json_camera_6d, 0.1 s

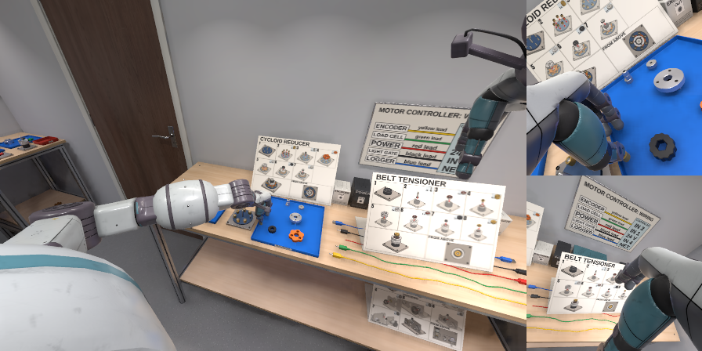R 401 -38 406, 0 85 53, 66 -39 64, 119, tips 21 -13 152, 30 130 154, 6 130 155. L -1 174 904, 5 78 62, -40 58 -71, 18, tips 20 -39 153, 34 -77 155, 9 -78 154. Camera 664, 0 -85 -53
{"right": {"position": [0.401, -0.038, 0.406], "rotation": [-0.751, -0.349, 0.561, 0.660, -0.395, 0.639], "gripper": 0.119, "thumb": [0.021, -0.013, 0.152], "index": [0.030, 0.130, 0.154], "middle": [0.006, 0.130, 0.155]}, "left": {"position": [-0.001, 0.174, 0.904], "rotation": [0.914, 0.213, -0.345, -0.402, 0.584, -0.705], "gripper": 0.018, "thumb": [0.020, -0.039, 0.153], "index": [0.034, -0.077, 0.155], "middle": [0.009, -0.078, 0.154]}}

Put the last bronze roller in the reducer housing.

{"right": {"position": [0.401, -0.038, 0.406], "rotation": [-0.751, -0.349, 0.561, 0.660, -0.395, 0.639], "gripper": 0.119, "thumb": [0.021, -0.013, 0.152], "index": [0.030, 0.130, 0.154], "middle": [0.006, 0.130, 0.155]}, "left": {"position": [0.004, 0.176, 0.903], "rotation": [0.914, 0.213, -0.345, -0.402, 0.585, -0.704], "gripper": 0.019, "thumb": [0.021, -0.038, 0.153], "index": [0.034, -0.077, 0.155], "middle": [0.009, -0.078, 0.154]}}
